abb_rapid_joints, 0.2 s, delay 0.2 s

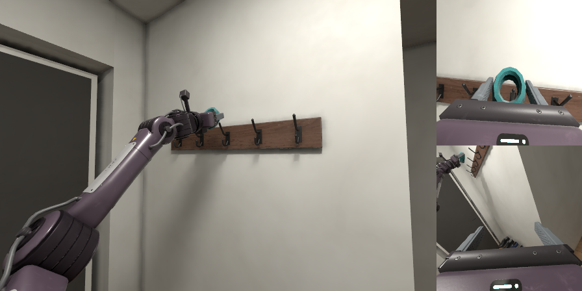R joints -33 63 50 113 -44 44 -97, 472 -325 931, 57 82 -7, 76 -55 -33, 110. L joints 129 47 -80 50 -28 -12 -97, 706 459 1422, 95 12 30, 12 -99 0, 70. Torso joints 789. Head 33 -3. Camera 129 48 1278, 83 55 5, 55 -83 0
T_ROB_R: MoveAbsJ [-32.7,62.5,49.9,112.9,-43.5,44.1,-96.9], vmax, fine, tool0;
T_ROB_R: g_MoveTo 110.0;
T_ROB_L: MoveAbsJ [129.5,47.2,-80.2,49.6,-28.4,-11.7,-97.0], vmax, fine, tool0;
T_ROB_L: g_MoveTo 69.7;
Set_torso [789.2];
Set_head [33.5,-2.9];

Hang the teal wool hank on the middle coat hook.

T_ROB_R: MoveAbsJ [-32.7,62.6,49.8,112.7,-43.4,44.1,-96.9], vmax, fine, tool0;
T_ROB_L: MoveAbsJ [129.1,45.1,-80.4,46.6,-27.5,-10.9,-97.6], vmax, fine, tool0;
T_ROB_L: g_MoveTo 68.1;
